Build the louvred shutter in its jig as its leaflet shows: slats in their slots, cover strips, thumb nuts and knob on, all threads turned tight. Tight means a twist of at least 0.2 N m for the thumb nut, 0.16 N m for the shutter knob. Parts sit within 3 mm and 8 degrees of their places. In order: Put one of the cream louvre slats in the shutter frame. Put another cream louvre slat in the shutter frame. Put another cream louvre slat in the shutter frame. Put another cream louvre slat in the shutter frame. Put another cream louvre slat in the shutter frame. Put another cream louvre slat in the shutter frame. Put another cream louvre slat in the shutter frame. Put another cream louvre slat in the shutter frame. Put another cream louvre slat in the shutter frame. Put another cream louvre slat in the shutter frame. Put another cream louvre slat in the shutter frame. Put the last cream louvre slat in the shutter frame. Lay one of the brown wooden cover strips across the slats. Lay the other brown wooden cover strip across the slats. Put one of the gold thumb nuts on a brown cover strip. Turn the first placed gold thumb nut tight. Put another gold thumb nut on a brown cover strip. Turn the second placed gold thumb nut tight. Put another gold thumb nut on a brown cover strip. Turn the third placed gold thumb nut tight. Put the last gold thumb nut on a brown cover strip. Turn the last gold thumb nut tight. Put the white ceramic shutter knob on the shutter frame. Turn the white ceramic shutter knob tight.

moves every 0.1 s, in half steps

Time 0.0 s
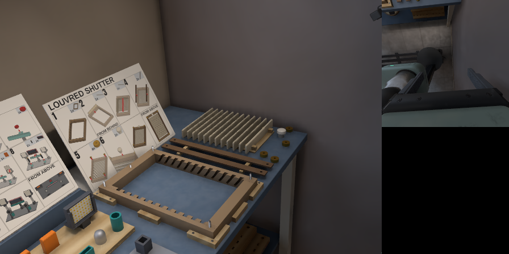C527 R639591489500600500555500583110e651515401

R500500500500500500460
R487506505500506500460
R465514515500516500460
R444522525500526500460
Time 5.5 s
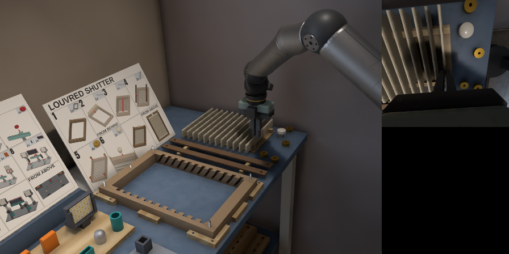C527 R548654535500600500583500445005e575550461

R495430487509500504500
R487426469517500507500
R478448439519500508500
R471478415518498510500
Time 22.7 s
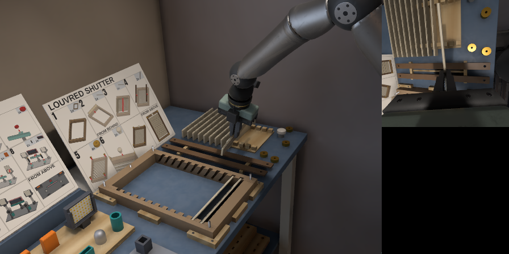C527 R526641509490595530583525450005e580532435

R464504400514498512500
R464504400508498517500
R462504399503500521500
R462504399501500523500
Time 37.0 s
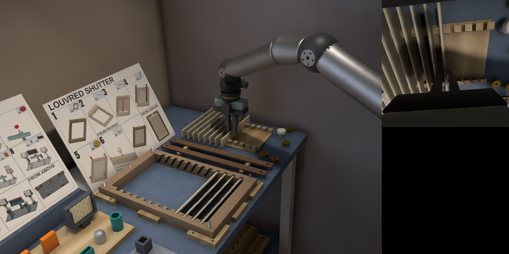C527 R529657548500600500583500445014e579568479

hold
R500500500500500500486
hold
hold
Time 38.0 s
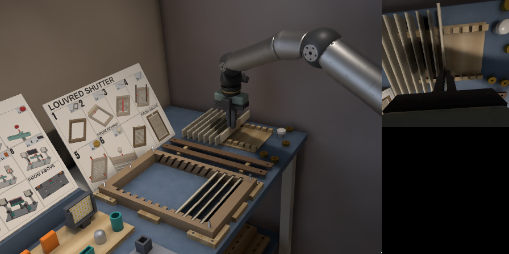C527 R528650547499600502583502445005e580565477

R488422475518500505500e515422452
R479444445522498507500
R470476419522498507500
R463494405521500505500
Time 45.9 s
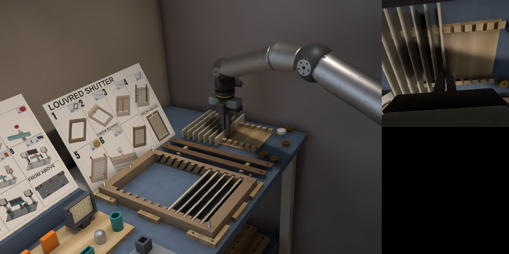C527 R524657551500600500584500446005e578576481

R511500498500490500500
R514502497500488500500
R517502497499486497500
R515500496499486497500e514488505
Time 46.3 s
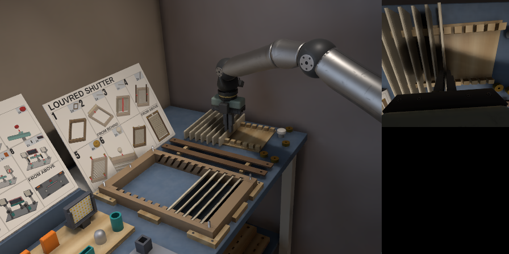C527 R527657550500600500588500452005e579573481

R514500497500488500500e514486505
R514500497500488500500e512486501
R512500496500486500500
R512500496500486500500
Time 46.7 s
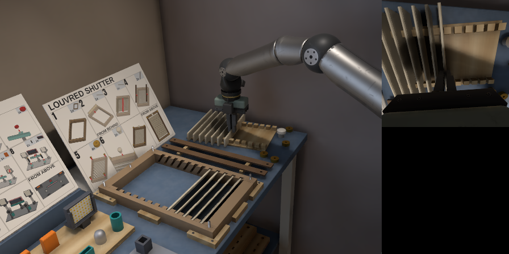C527 R529657550500600500591500459005e582569482

R511500498500488500500
R511502498500490500500
hold
R503502499498496499500
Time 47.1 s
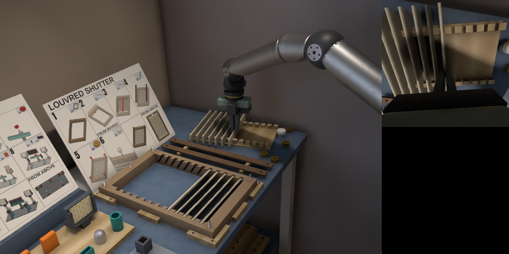C527 R531657549500600500594501465005e584567482

hold
hold
R500478500500498500500
R498452499502498501500
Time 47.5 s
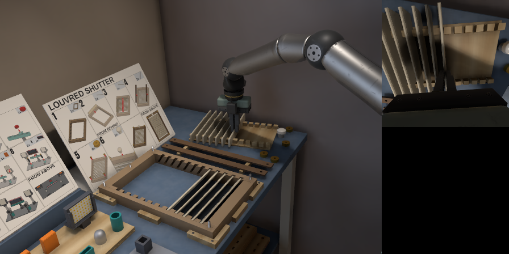C527 R532656549500600500594499465005e583567481

R492426490511500505500
R485420475519504508500
R472442445520506509500
R462476421519506508500
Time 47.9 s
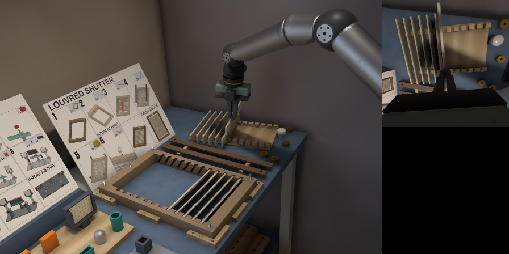C527 R528641543495599512593509464005e585551471

R455494409519506508500
R456500408519506508500
R455502406519504508500
R455504406517504507500
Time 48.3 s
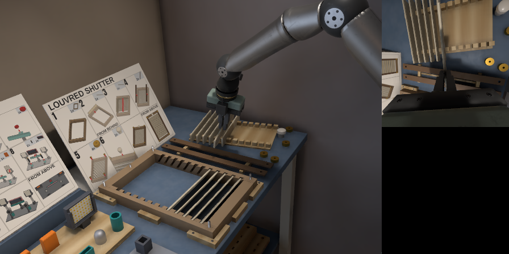C527 R518640523490596526590520462005e582540453

R455504406515506510500
R453504405512506515500
R453502403506506519500
R453504403501506523500
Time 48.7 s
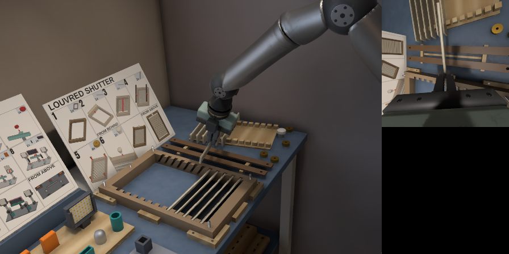C527 R507641501481592535586533460005e578535437

R453504403499506526500
R453504403499506526500
R451502401500506524500
R453504405500506524500
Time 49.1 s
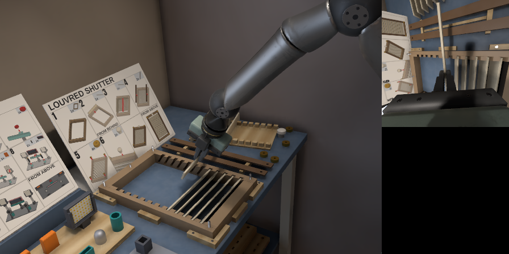C527 R497642480465586536576549456005e576533422

R458512416501504520500
R465518428500504514500
R472522445500502507500
R479522459501500503500
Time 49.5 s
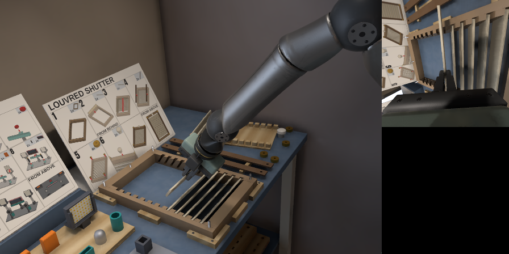C527 R489645464457582538568557454005e571536408

R487514477
R495506489
hold
hold
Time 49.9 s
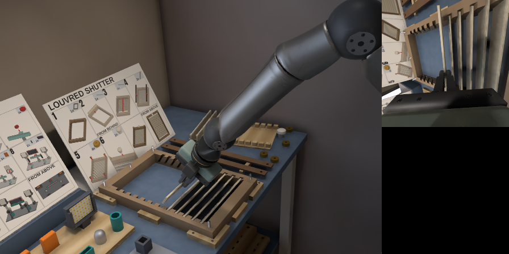C527 R487647460456582538568557454005e569537405

hold
R500506500506504499500
R498508499511506498500
R489512498
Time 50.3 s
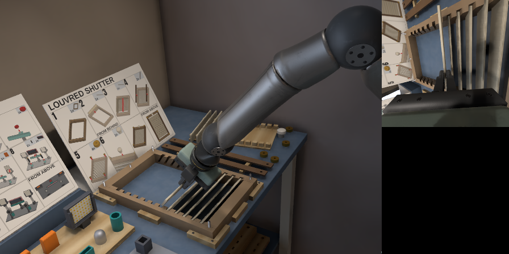C527 R486649460458580542568559455005e567540400

R484518502
R483524508498498503500
R487524508495496504500
R486524510495494504500
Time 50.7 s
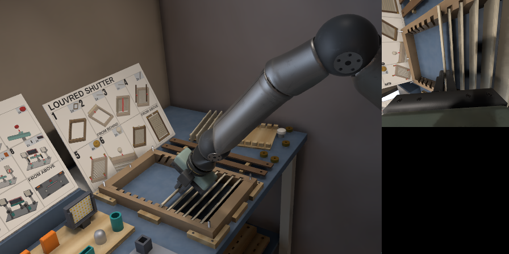C527 R483654462456580540567559455005e564543402

R486526510495494504500
R489524509496496502500
R491520506
R496512502
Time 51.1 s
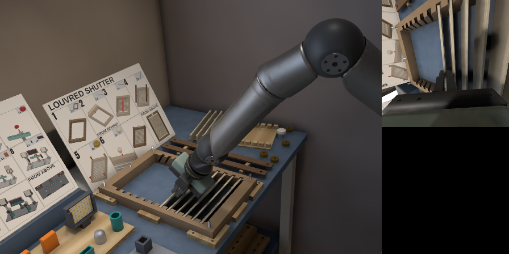C527 R481658464453580538567560456005e561546408

hold
hold
R500502500498500499510
R501498498498500499509
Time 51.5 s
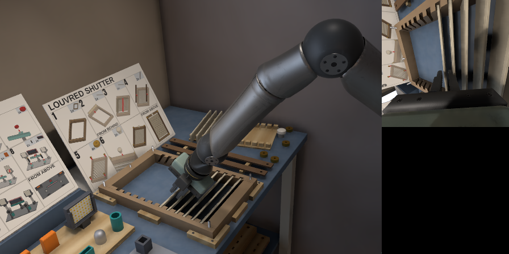C527 R481658464454580537567559455014e561546408

R511480495
R523462491501500498500
R539450503501498488500e544456513
R549450524500496478500e550452544
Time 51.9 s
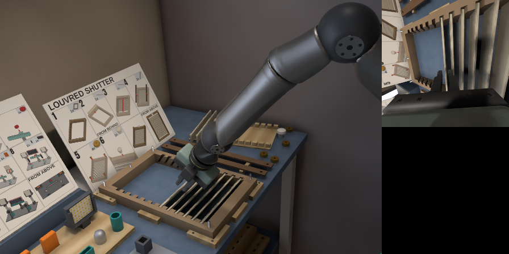C527 R487650464458583537571555456014e567540409

R551466561500496476500
R544488585500494476500
R540500597499496477500
R542498599500496478500
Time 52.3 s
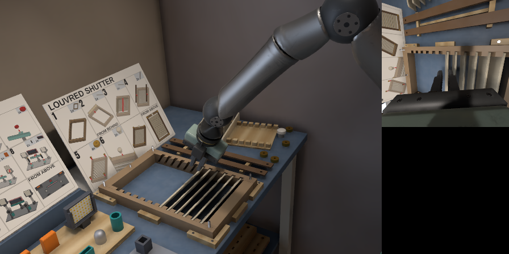C527 R497647482472589535581542459014e573536425

R542498599500494478500
R541500600499496480500
R540500597495496482500
R540498595490494483500
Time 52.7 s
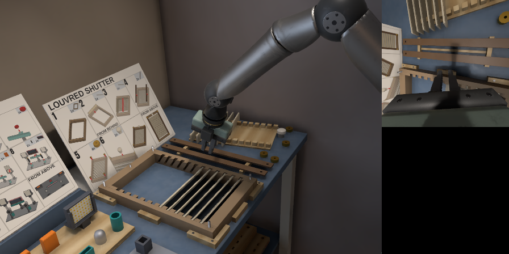C527 R506647504485593532588528461014e575539440

R540498595484494484500
R538498594479494488500
R538500594478496490500
R540500595478496490500
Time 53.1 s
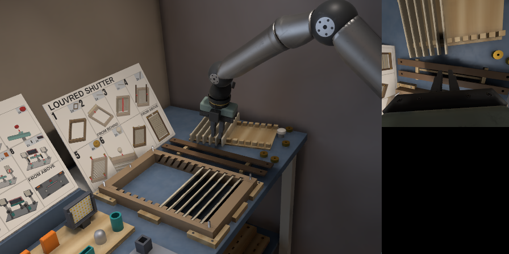C527 R515646525493598517591513462014e579546459

R539500592478494490500
R538500591480494491500
R533508583481496492500
R528516572487498494500
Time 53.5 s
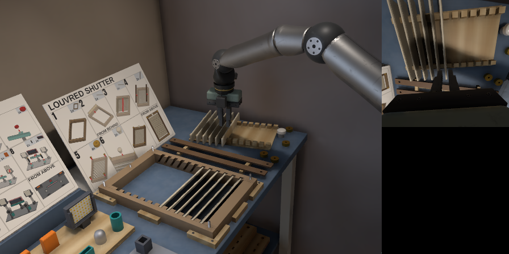C527 R523647544499600501593501464014e580561475

R523520559495498497500
R517520543
R509514523
R502506508
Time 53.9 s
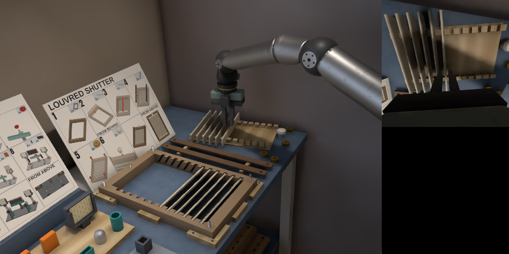C527 R526651551500600500594500465014e581572482

hold
hold
R500514500500502500500
R499528497498504499500
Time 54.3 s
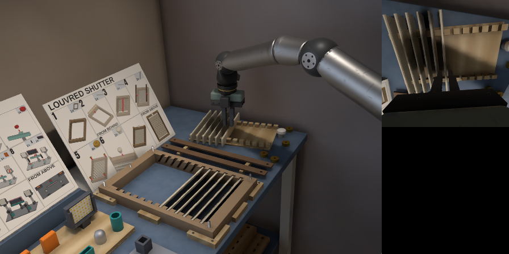C527 R526653551500600500593500464014e580572482

R498532499498504499500
R500524500
R500512500
hold
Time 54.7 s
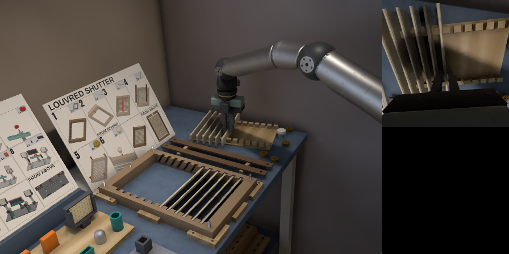C527 R526657551500600499593499463014e580575483

R500500500
R500500500500500500486
hold
hold
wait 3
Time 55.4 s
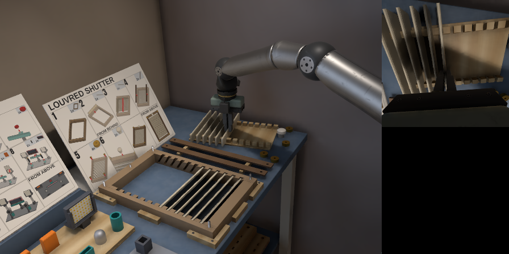C527 R526657551500600499593499463005e580575483

R500478500502500501500
R499452497503500502500e511468495
R494428491509502504500e515442478
R486422478517504507500e514416459
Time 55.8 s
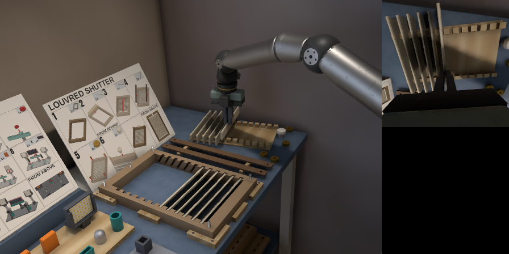C527 R525648551499600503592502462005e582568480

R473442448522504507500
R462472421520504509500
R455494409519506508500
R455502409519506508500
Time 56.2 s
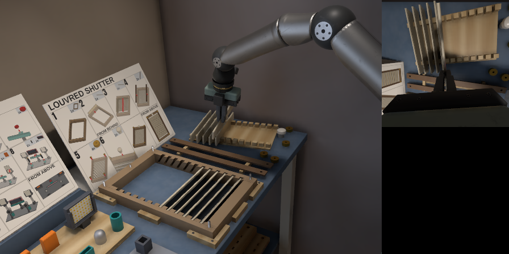C527 R518640535493598519590514460005e581549465

R454504408519504508500
R456502408517504507500
R455502406515504510500
R455504406513504513500
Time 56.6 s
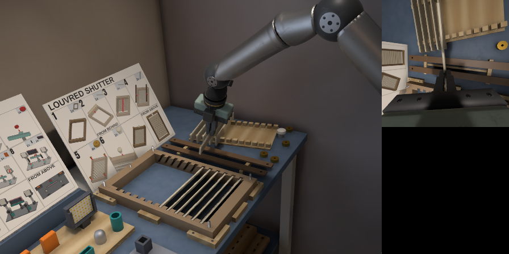C527 R507641515487594532588526460005e577541448

R453504405506504519500
R451504404501506523500
R453504405500506524500
R451504404500504524500
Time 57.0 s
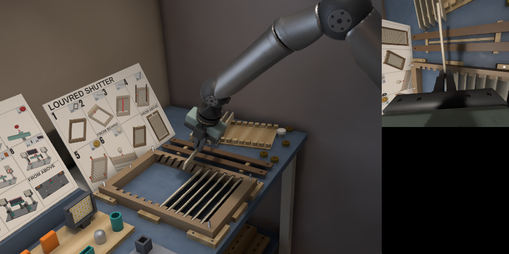C527 R497642494473589536580541457005e574536433

R451504404499504526500
R453506405500506524500
R458510416501504520500
R463516429502502516500
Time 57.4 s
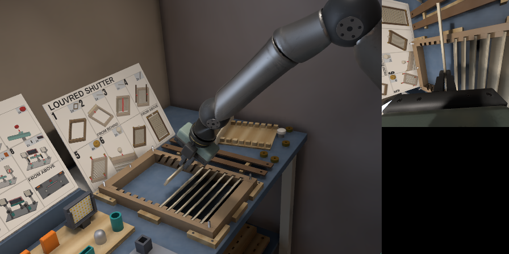C527 R486643473459583537570555455005e571536418

R473522448
R479522459
R489514478500500500500
R497506491
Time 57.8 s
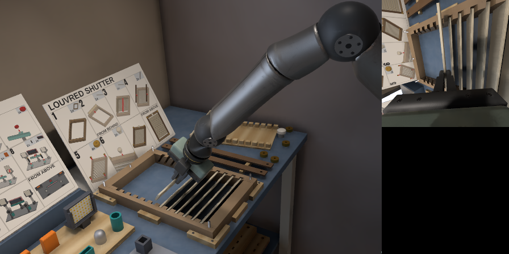C527 R482647465456582538568557455005e567539410

hold
hold
R500500500
hold
R497502501
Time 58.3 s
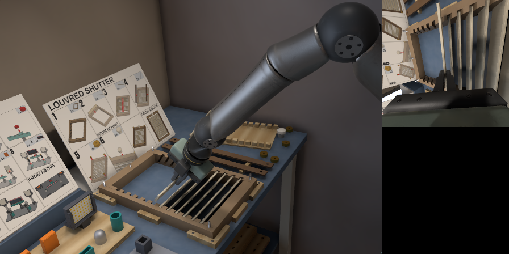C527 R482648464456582538568557454005e567540409

R489514502
R480526501
R479528505496498502500
R484524509495496504500
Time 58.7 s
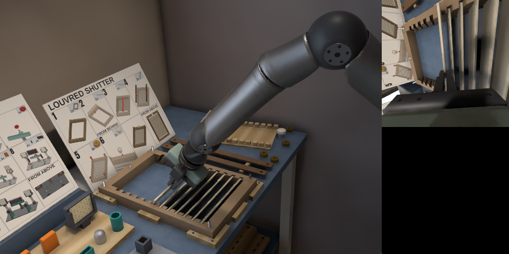C527 R478653465455582536568557454005e563543411

R486522510494494505500
R486524510493496503500
R487522508496498502500
R490518508
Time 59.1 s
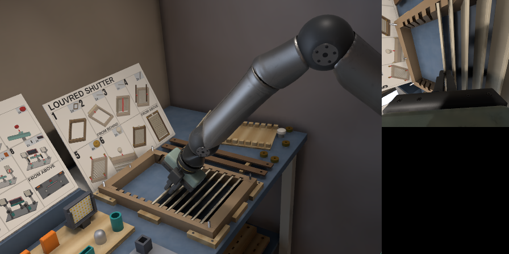C527 R475658467453582532568557454005e561546419

R495510504
hold
hold
R499502502498500499510
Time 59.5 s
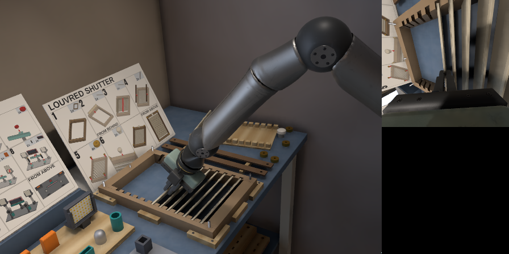C527 R475658467452582532568557454005e560547419

R500498500498500499509
R509482494
R522462489501500498500
R538450501501498488500e541458514
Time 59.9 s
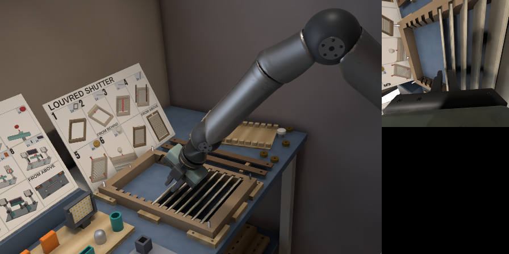C527 R478653466454583531569556455014e563543419

R550452519500494476500e547458541
R551468556499494473500
R546488582497494472500
R545500598497496472500
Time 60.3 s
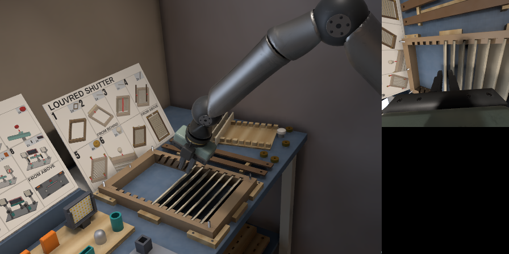C527 R489647480470591529581540457014e571538430

R544500600498494474500
R541498596494494477500
R541498596489494478500
R541500593484494482500
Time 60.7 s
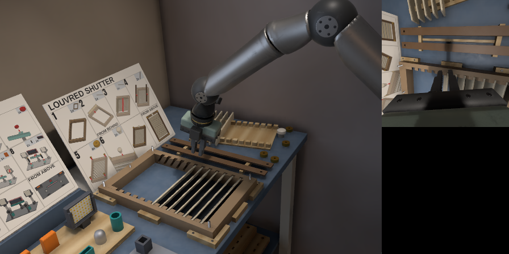C527 R498647501486596522589522460014e573543446

R542500591478494483500
R542498591477492484500
R540498590477492484500
R539500592482494488500
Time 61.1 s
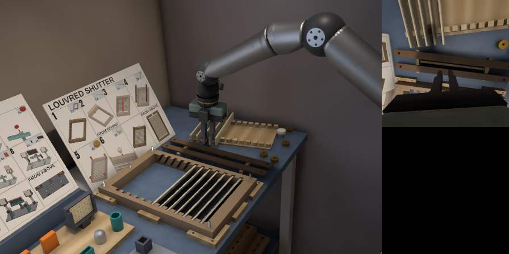C527 R507646521497600504592505462014e575553464

R538500594487498491500
R540498595493500496500
R535500594
R532508585
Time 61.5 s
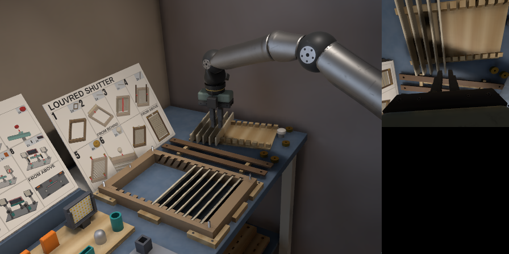C527 R516646542500600500593500463014e577567476

R528516572
R521520558
R516520545
R510514524
